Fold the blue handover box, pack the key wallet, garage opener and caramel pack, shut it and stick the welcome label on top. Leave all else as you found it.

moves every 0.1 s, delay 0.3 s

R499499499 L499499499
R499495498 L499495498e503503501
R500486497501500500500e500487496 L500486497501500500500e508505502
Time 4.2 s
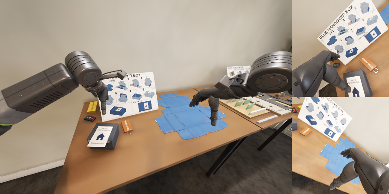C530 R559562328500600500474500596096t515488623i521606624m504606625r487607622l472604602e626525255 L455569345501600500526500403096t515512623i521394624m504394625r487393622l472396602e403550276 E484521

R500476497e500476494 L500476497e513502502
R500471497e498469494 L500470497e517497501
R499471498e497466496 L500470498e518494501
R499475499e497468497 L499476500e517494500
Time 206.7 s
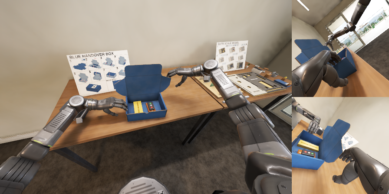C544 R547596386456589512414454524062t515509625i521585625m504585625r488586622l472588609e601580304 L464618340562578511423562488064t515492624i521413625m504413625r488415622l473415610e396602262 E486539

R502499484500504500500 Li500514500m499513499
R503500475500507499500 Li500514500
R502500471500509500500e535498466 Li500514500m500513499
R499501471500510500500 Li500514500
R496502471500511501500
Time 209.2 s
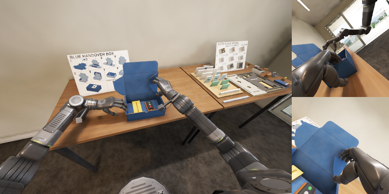C544 R517599373466567566469426560062t515508625i522586625m504585625r488586622l472588609e597614280 L464618341562578511423563488062t515492624i521415626m504415625r488414621l473415610e396602262 E486539

R502499498499498500500i499501500 Ll499497499
R510497488496491498500 Lm500508500
R518496480493484495500
R523496479490481492500
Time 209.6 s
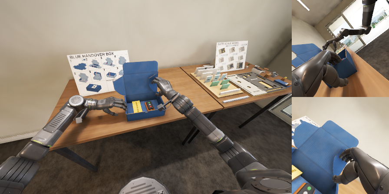C544 R517599372466567566469426560062t515508625i521587625m504585625r488586622l472588609e597614280 L464618341562578511423563488062t515492624i521415625m504415625r488414621l473414610e396602262 E486539

R524496482489481491500i500499500 Lm500508500
R525497488490484492500 Li500510500
R525499493492487494500
R525500496493489495500
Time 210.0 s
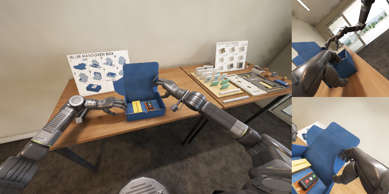C544 R524598364459577549449437558063t515508625i520587625m504585625r488586622l472588609e618588280 L464618341562578511423563488062t515492624i521415625m504415625r488414621l473415610e396602262 E486539

R526500500495490496500
R530499505497491497500e506490492 Lm500507500
R527498507499492499500 Li500511501
R515498505
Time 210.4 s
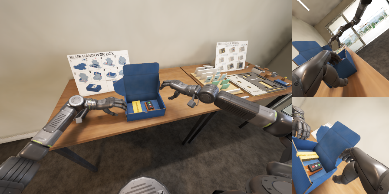C544 R537598362459585534434447553062t515508625i520586625m504585625r488586622l472588609e626570278 L464618341562578511423563488062t515492624i521415625m504415625r488414621l473415610e396602262 E486539

R504499502
Li500511500
hold
hold
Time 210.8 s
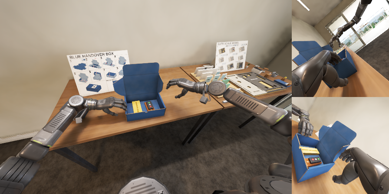C544 R542598363457585531431447550062t515508625i520586625m504585625r488586622l472588609e627570276 L464618340562578511423563488062t515492624i521414626m504415625r488414621l473415610e396602262 E486539

hold
Li500511499
R499500501
Li500511499m499507501
hold
R498500500
hold
R498501500500499500500 L499510499i500511500
R498506498501491503500e495517502 L500502498499499503500m500506500
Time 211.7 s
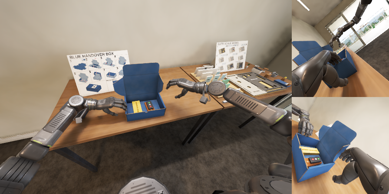C544 R542598364457585531431447550062t515508625i520586625m504585625r488586622l472588609e627570277 L464618340562578511423563488062t515492624i521415625m503415626r488414621l473415610e396602262 E486539

R498512495501482506500e489534504 L500492498499498503500m501506500
R498517493502475508500 L492485496499497503500
R497517491502472509500 L477480494499497502500i500506499
R495518490502470510500 L464476502499495502500i500495500m500496499e481482494
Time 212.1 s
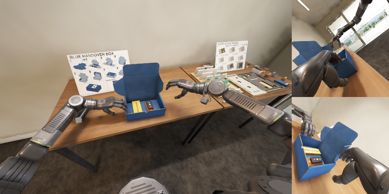C544 R542601362451583526428444541062t515508625i520586625m504585625r488586622l472588609e625576277 L464617340561579511422562487058t515492624i521419626m503418626r488414621l473415610e395601261 E486539

R495518490502470510500 L458473518498491503500i500490500m500495499e485476503
R495519491502470509500 L459472535498485505500m500495500e491473512
R495520491502470509500 L461472545497481507500i500495500e496472517
R495515493502477507500 L465473550497478508500i500498500e499470520
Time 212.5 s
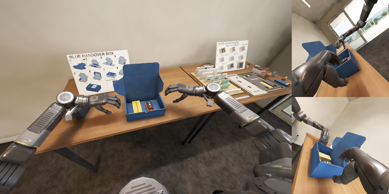C544 R540608358432573503427432506062t515508625i520586625m504585625r488586622l472588609e614592284 L451607344556582515422558477060t515492624i521418625m504417625r488414621l473415610e389595260 E486539

R497507496501487503500 L469475554496474509500
L479481542497478508500
R500499498 L490490521
hold
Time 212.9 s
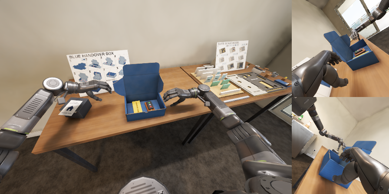C544 R539613355428568486434426487062t515508625i520586625m504585625r488586622l472588609e602597293 L438598362542587525426549454062t515492624i521415625m504415626r488414621l473414610e388583266 E486539

hold
hold
hold
hold
R500499499
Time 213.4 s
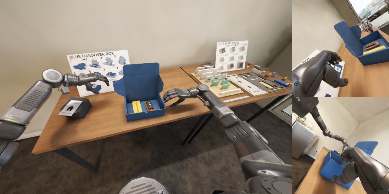C544 R539614355428568485433427486062t515508625i520586625m504585625r488586622l472588609e602596294 L435596368536589528429545446062t515492624i521415625m504415626r488414621l473414610e389580269 E486539

R501499498 L500499498
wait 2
L500499499
hold
R499500499 L503499498500499500500
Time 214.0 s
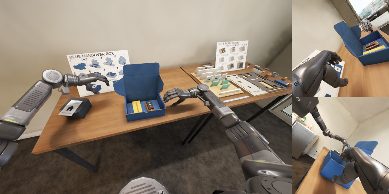C544 R539614354428568486433427486062t515508625i520586625m504585625r488586622l472588609e602596293 L435596368536589528429545446062t515492624i521415625m504415626r488414621l473414610e389580269 E486539

R498503499 L513499492500497500500
R497506499 L524499486500495500500
R497508499 L531499483500495500500
R498508499 L529499484500495500500
R500509499 L519499490
R501510499
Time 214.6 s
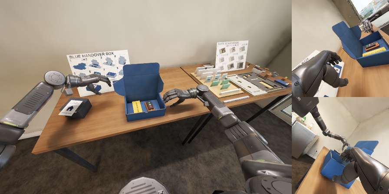C544 R538615354428568485433427486062t515508625i520586625m504585625r488586622l472588609e601597294 L441596364535589529431545443062t515492624i521415625m504415626r488414621l473414610e386581266 E486539

R502509500
R502508500i501499500
R502509500m500497500
R502509499i500495500
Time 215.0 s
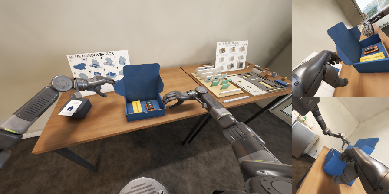C544 R539619355428568485434426486064t515508625i520588625m504588625r488586622l472588609e600599294 L448596362534589530434545440062t515492624i521415625m504415626r488414621l473414610e386582265 E486539

R501508499i500493501m500493500
Ri500491501m500491500
Ri500489501m500490500r500497500
Ri500488501m500488500
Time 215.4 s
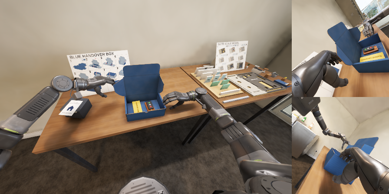C544 R539621355427567486435426486068t515508625i521592625m504592625r488588622l472588609e599599295 L448596362534589530433545441062t515492624i521415625m504415626r488414621l473414610e386582265 E486539

Ri500487501m500487500r500497500
Ri500486500m500486499r500497500
Ri500486500m500486499r500497499
Ri500485500m500485499 L500498501
Ri500485500
Ri500485499m500484498
R501509499i500484499
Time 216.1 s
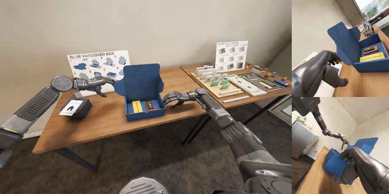C544 R539620356427566486435425486066t515508625i521589625m504589626r488585621l472588609e599599295 L448596362534589530433545441062t515492624i521415625m504415626r488414621l473414610e386582266 E486539

Rm500483498r500501501
Rr500502501
Ri499484499m500483497 L504500494500498500500
Rm499482497r500503501 L509501484500495500500e488497487
Ri499483499 L515503477501492500500e485496482
Rm499481497r499504501 L519503476501490499500
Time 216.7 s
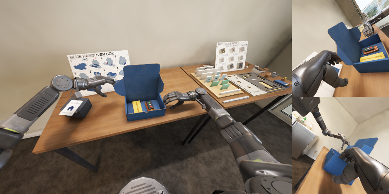C544 R539620356426566486435425486065t515508625i521587625m504588626r488584621l472588609e599599295 L448596362534589530434545440062t515492624i521415625m504415626r488414621l473414610e386582265 E486539

Rm500481496 L523503479502489499500
Ri500483499m500481496r500505501 L526504483502488498500
Rr500506501 L529503489503488497500
Rm500480496r500507501 L532501495504488497500
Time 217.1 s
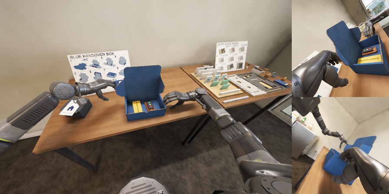C544 R539620356426566486435425485064t515508625i521586625m504588626r487583621l472588609e599599295 L454597353530588536443547433062t515492624i520415625m504415626r488414621l473414610e381581259 E486539

Rm500480495 L532499503506488497500i501499501
Ri500483499r500508501 L530498510507488496500i502498501
Rm500479495r500509500 L527499515508487496500
Rr500510500 L525500519509485496500
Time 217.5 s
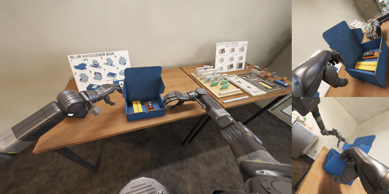C544 R539620356426566486435425486063t515508625i521586625m504587626r487583621l472588609e599599295 L464598350527585544455552428062t515492624i520416625m504415626r488414621l473414610e386590260 E486539

L522502522511483496500
R500511499m500481495r500503500 L519504524512482496500l500498499e550539505
Ri500485500r500496500 L516505526512482497500i500498499e550533504
Rr500494500 L511506529510483498500l499497499e548525505
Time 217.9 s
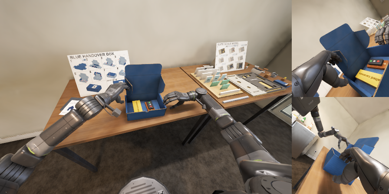C544 R539620356426566486436425486061t515508625i521584625m504584625r487590622l472588609e599599295 L474597356523578558472563427062t515492624i522415626m504415626r488414621l473414610e401604264 E486539

Ri500486500m501485497 L507505523506488499500i500497499l499496499e537516504
L503504513l499496499
hold
Ri500486500m501486498 L498500502500499500500l499497499
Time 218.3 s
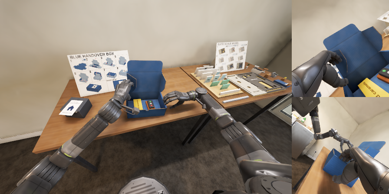C544 R539619356426566486436425486060t515508625i521584626m503583624r487587622l472588609e599599295 L479598367511568573491574433061t515492624i522416625m504415626r488414621l473415610e419614266 E486539

Ri500487499 L499500501i500496500
Rm501487498
Rm501487498 L497499493497505501500
Rm501487499 L492496480493512501500i499497500
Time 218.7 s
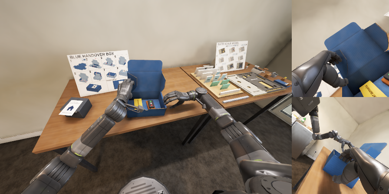C544 R539619356426566486436425486060t515508625i521584626m504583624r487586622l472588609e599599295 L479598368508567574493575434062t515492624i522415625m504415626r488414621l472412610e420615266 E486539

Ri500487499 L486495471489518503500
Rm500487499 L481495469486522504500i500499501
L475497473485522506500i500500501
L470499477486520506500e442445490
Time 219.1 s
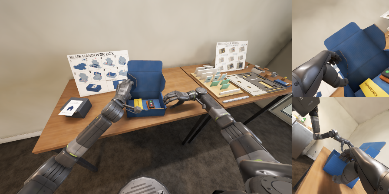C544 R539619356426566486436425486061t515508625i521585625m504584625r487586622l472588609e599599295 L477598361516572567482569430063t515492624i520412625m504415626r488414621l472412610e409610265 E486539

Ri499488500m500487499 L466500484490517504500i500502500
L463500492494513502500
L470499497498508500500
L484499500i500501500
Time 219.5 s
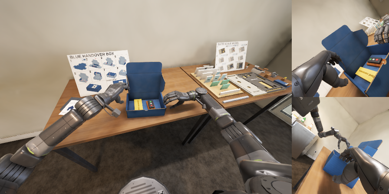C544 R539619356426566486436425486061t515508625i521585625m504585625r487586622l472588609e599599295 L468597352525583549460556427063t515492624i521412626m504415626r488414621l472412610e387591261 E486539

Ri500487499m501487498
L500500501
hold
L504497501501498500500t500504500i500496500m500496500r500496500l500496499
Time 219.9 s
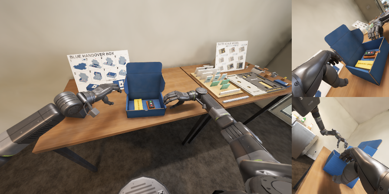C544 R540619356426566486436425486062t515508625i520585626m504585625r487586622l472588609e599599295 L459597350530584545453554430063t515492624i521414626m504415626r488414621l472412610e381585256 E486539

Rm500488498 L520484503508493498500t500509500i500491500m500490500r500491500l500492497e518525508
L536471505515488496500t500514500i500486500m500485500r500486500l501492497e536543515
L545463507519484494500t500517499i500485499m500483500r500485500l501491496e552550521
L545461510521482493500i500490498r500491500l500491495e563548523
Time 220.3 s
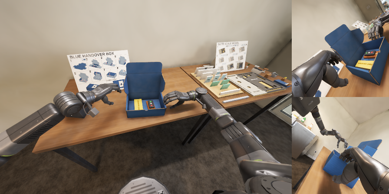C544 R540619356426566486436425486061t515508625i521585625m504585625r487586622l472588609e599599295 L460596351529584546454554430066t515494624i521412626m504413626r488412621l472410609e383588257 E486539

Ri500488500 L545463516522481493500i500495498m500493499r500493500l499492496e574544523
L544466522522481493500e583538521
L543469528523481493500e588530517
L539474533522481493500e585519513
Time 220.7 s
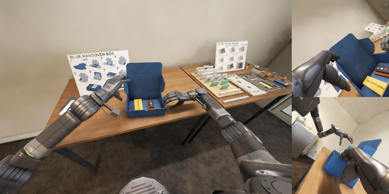C544 R539619356426566486436425486062t515508625i521585625m504585625r487586622l472588609e599599295 L476582355522567571473574439096t515511623i521398625m504395626r488396622l473400605e406607266 E486539

Rm501488499 L535479536520483494500e569503516
Ri501487499 L527486536516487496500e544487520
L515494534510492498500e516477523
Ri500486499 L504501530e498476521
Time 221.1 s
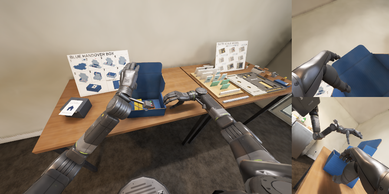C544 R539620356426566486436425486063t515508625i521586625m504586625r487586622l472588609e599599295 L491570367507542591495591459096t515512623i520399626m504393625r488393622l472396602e437614273 E486539

Rm500487499 L498503518e493484513
L498502507
hold
hold
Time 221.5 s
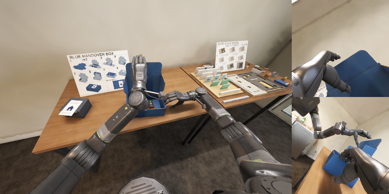C544 R539619356426566486436425486063t515508625i522586625m505586625r487586622l472588609e599599295 L497567379499531595501595469096t515512623i520399626m504393625r488393622l472396602e440606280 E486539

Rm500487499
hold
Ri500486500
Rm500486499
hold
hold
Ri499485499m500486498
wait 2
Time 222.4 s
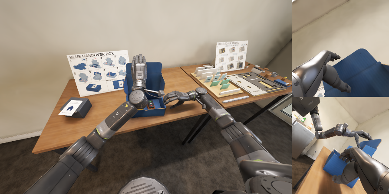C544 R539619356426566486436425486062t515508625i521585625m504585625r487586622l472588609e599599295 L497568380499531595500595469096t515512623i520398625m504393625r488393622l472396602e440605280 E486539

hold
hold
hold
hold
Ri500486499
hold
hold
hold
Ri501486499
hold
hold
hold
hold
Ri500486500
hold
Ri499486500
hold
hold
hold
Ri500485499
hold
hold
hold
hold
Rm501487498
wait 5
L499510500505500500500e496502498
L499519500509500500500e492502498
L499522502512500500500e491498500
L500516504513500500500e493493504
L500516505512500501500e497494505
